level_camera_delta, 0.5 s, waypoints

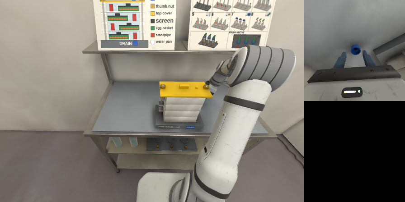R 355 500 570, -15 98 8, -52 -1 -86, 52. Base. Head 1 43. Camera 572, 0 68 73, 100 0 0

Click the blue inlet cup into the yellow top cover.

R496533496500500500500 B500500500
